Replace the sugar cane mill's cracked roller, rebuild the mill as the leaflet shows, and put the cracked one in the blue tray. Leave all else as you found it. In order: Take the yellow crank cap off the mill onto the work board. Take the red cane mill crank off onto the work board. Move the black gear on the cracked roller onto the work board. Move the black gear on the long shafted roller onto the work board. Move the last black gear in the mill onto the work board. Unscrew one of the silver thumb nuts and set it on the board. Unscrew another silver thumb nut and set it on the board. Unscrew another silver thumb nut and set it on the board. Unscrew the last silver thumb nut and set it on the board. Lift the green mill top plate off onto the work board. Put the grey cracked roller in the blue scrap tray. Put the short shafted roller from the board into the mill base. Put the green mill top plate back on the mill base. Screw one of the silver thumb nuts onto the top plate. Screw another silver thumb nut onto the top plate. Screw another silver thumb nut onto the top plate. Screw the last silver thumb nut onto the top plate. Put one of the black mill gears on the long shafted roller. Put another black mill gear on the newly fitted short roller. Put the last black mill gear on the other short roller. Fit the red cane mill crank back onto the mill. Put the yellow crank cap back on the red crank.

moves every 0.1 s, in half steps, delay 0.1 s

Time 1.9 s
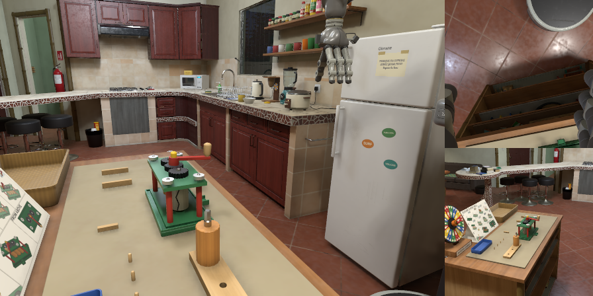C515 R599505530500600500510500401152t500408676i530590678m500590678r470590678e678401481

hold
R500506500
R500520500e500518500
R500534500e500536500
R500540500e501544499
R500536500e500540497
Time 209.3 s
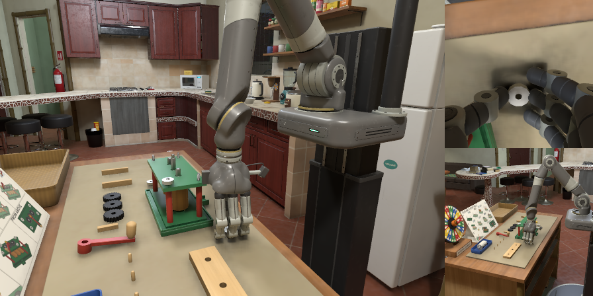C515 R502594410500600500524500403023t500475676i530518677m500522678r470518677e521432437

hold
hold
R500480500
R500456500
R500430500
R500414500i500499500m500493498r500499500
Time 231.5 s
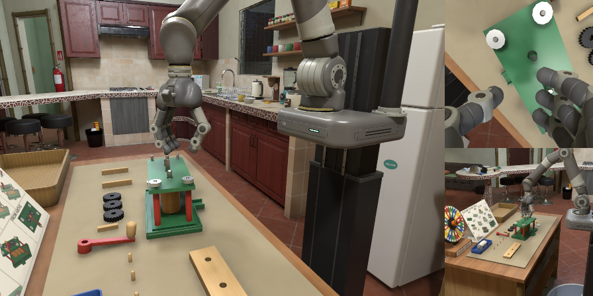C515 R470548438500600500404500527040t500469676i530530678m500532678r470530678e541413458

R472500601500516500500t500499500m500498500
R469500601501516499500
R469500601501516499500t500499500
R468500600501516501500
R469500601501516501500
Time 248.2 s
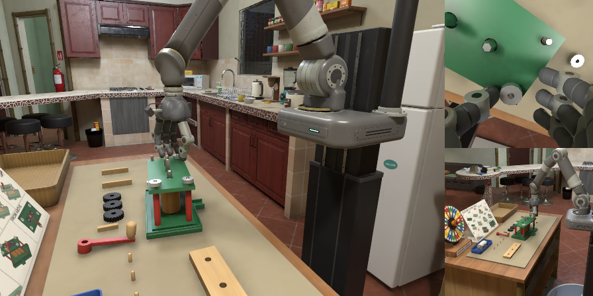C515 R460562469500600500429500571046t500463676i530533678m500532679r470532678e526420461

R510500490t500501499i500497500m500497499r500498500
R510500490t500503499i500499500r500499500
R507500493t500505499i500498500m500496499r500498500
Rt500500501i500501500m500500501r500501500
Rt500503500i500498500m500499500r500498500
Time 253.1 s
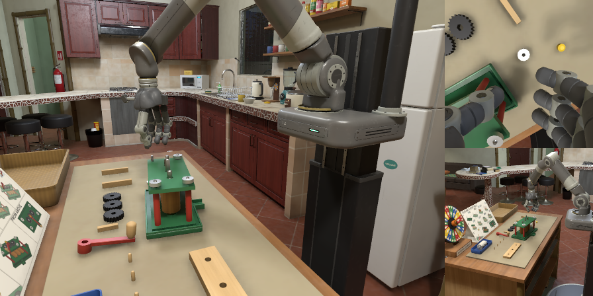C515 R437558485501600500520500598037t500469676i530529678m500529678r470530678e513430455

R478576515500402503500
R490584507499408501500
R499584501499418501500
R501568499500438503500
R503544497501458501500
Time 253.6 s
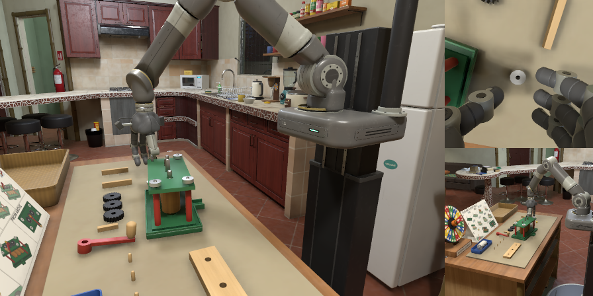C515 R432578489501600500440501580037t500469676i530529678m500529678r470530678e501440467

R503522497501478501500
hold
hold
hold
R503516500
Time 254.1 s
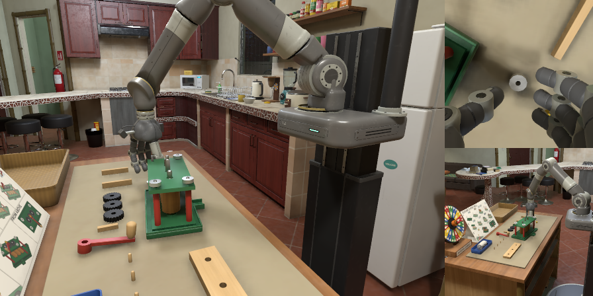C515 R433583488500600501429500570037t500469676i530529678m500529678r470530678e498442469

R503534500
R503544500
R503540500t500501500
R503532500t500504499i500499500m500498500r500498500
R500522500t500502500i500498500
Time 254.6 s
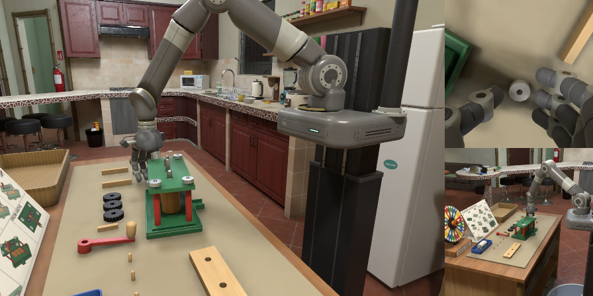C515 R433592488500600501429500570037t500469676i530529678m500529678r470530678e495447470

R500512500t500503499i500499500
Rt500499500i500499500
Rt500499500
Rt500503500i500496500m500496500r500496500
Rt500506500i500494500m500494500r500493500
Rt500502500i500499500m500499500r500499500
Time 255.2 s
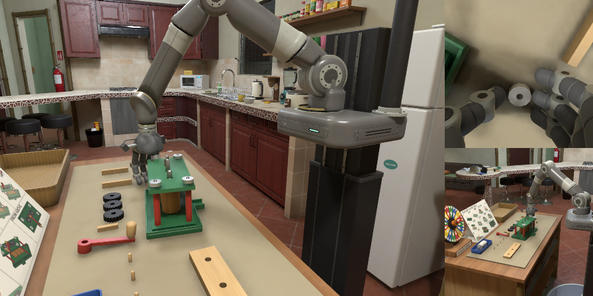C515 R433594488500600501429500571033t500471675i530527678m500527678r470527678e494448470

Rt500505498i500499499m500498499r500499499
Rt500504498r500500499
Rt500506498i500497499m500496499r500497499
R500500500i500498500
Rt500504500
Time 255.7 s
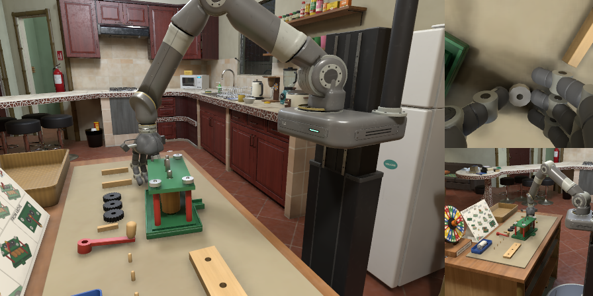C515 R433594488500600501429500571026t500476674i530524677m500525678r470524677e494448470

Rt500503500
Ri500499500m500495499
Rr500499500
Rt500504499i500499500
hold
Ri500499500r500499500
Rm500494499
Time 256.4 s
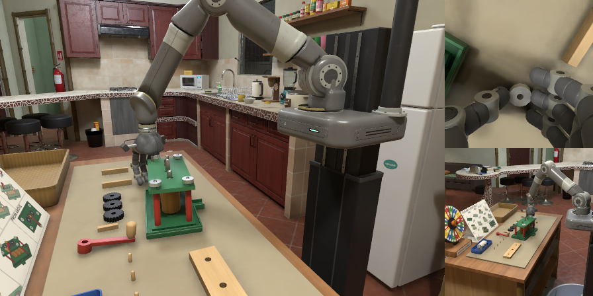C515 R433594488500600501429499571025t500477675i530521677m500525678r470521677e494448470

hold
R500498500
R500480500t500504499
R500456500
R500430500r500499500
R500412500i500499500
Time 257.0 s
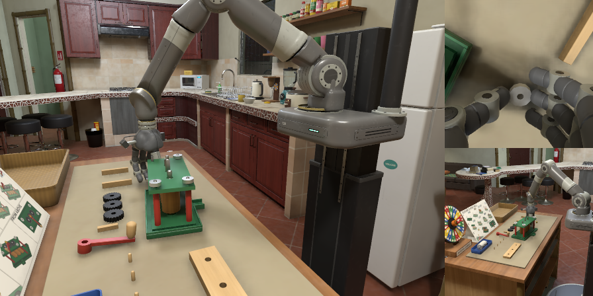C515 R433589488500600501429499571025t500477675i530521677m500525678r470520677e496445470

R500402500499500499500m500493498
R501400499
R506402491
R510408479
R525432454
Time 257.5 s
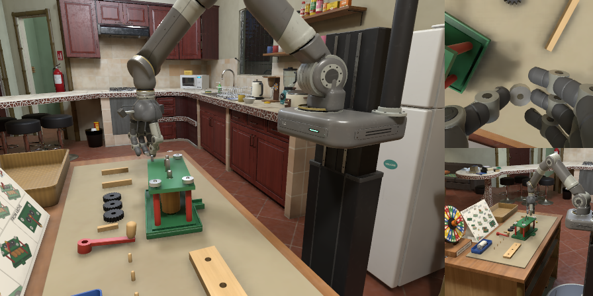C515 R434563487500600500429500571025t500477675i530520677m500525678r470520677e508432468

R537458430
R543484419
R540498422
R532504439
R522502460
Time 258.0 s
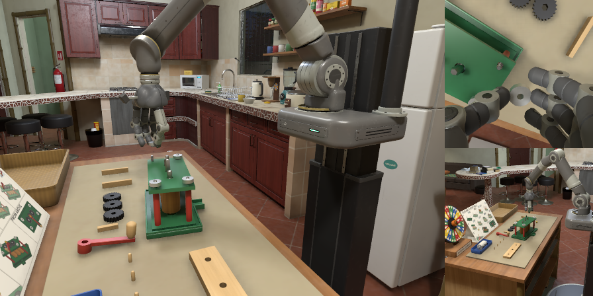C515 R443553470500600500429500571025t500477675i530520677m500525678r470520677e520423462

R510500481
R503500494
hold
hold
R493508490
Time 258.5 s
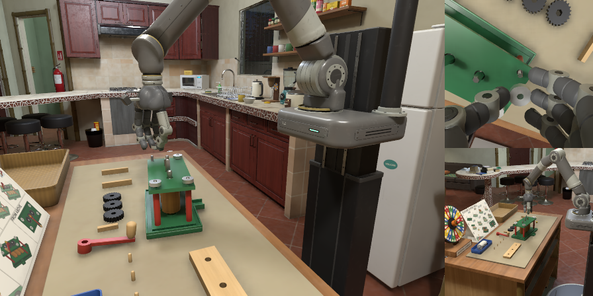C515 R446554465500600500429500571025t500477675i530520677m500525678r470520677e522422460

R484514482
R487518485
R494516494
R500514500
R500514500
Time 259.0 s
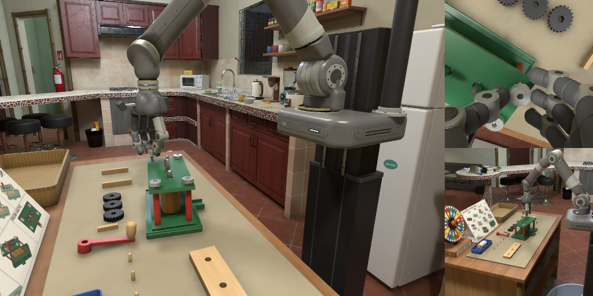C515 R443557462500600500429500571025t500477675i530520677m500525678r470520677e519425458

hold
R500504500
hold
hold
R500500503
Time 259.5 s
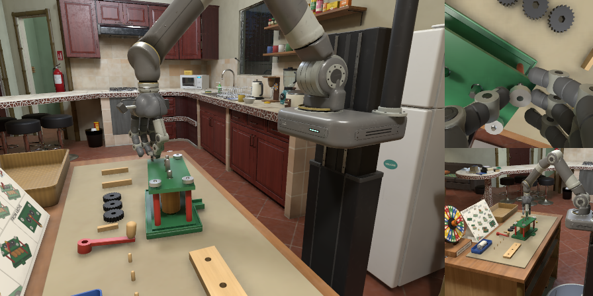C515 R443559462500600500429500571024t500477675i530520677m500524678r470520677e518425458

R500498503
R499496501
R497498500
R497500497
R501500496
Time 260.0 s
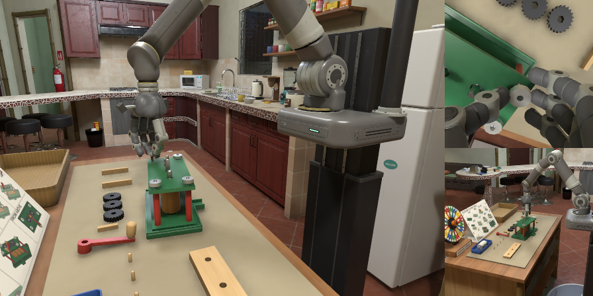C515 R443559462500600500429500571024t500477675i530520677m500524678r470520677e518425458

R504500496
R504500499
R506500500
R504500501m500493498
R503498503
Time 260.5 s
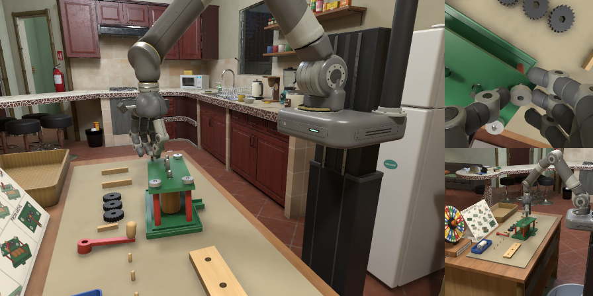C515 R444559462500600500429500571024t500477675i530520677m500525678r470520677e519425458

R500498503
R497500503
R496500501
hold
R500500497
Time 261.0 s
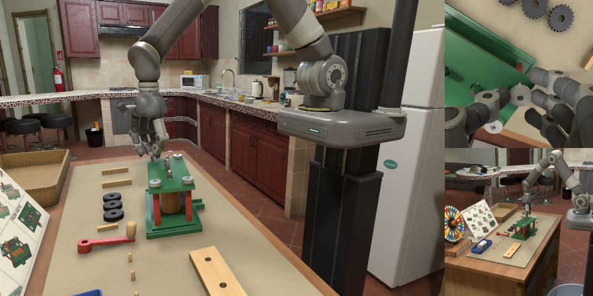C515 R443558462500600500429500571024t500477675i530520677m500525678r470520677e518425458

R500504497
R501506499
R500504500
hold
hold
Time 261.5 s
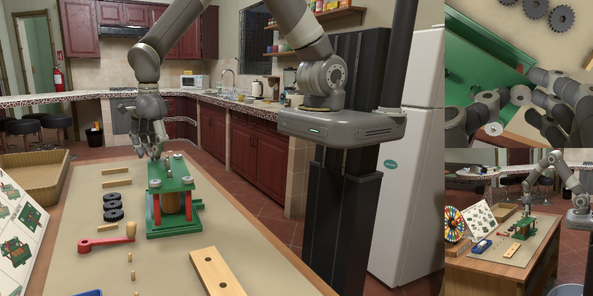C515 R443559462500600500429500571024t500477675i530520677m500525678r470520677e518426458

R500508500t500504499i500499500m500492498r500499500
R501514501m500494498
R501510501t500501500m500498500
Rt500499500i500501500m500501500r500501500
Rt500498500i500503500m500503500r500503500
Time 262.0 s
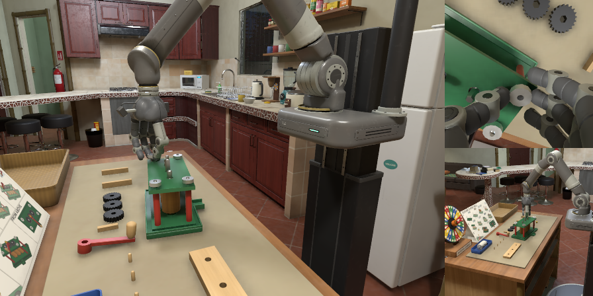C515 R443561462500600500429500571024t500477675i530519677m500525678r470519677e517426458

Rt500496500i500505500m500504500r500505500
Rt500495500i500506500m500504500r500506500
Rt500491501i500510501m500506500r500510501
Rr500509501
Rt500494501i500506501
